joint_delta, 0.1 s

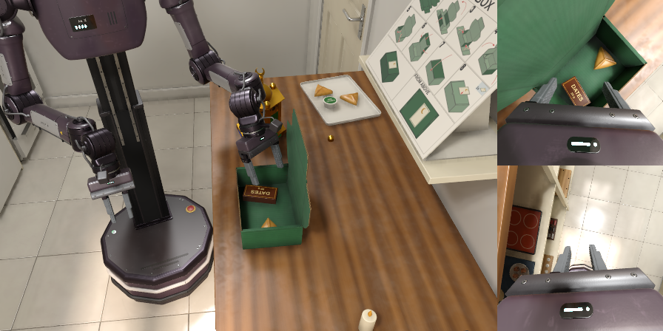R joints 5 10 -34 98 7 -77 28, 500 -74 942, 40 0 -92, 0 -100 0, 35. L joints 7 13 11 97 -43 -80 57, 544 337 990, 37 14 -92, 40 -92 2, 90. Torso joints 906. Base. Camera 1338 6 1796, -70 24 -67, 36 93 -4

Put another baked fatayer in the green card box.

R501500500499500500500500 L407485557607500502518500 B500500500
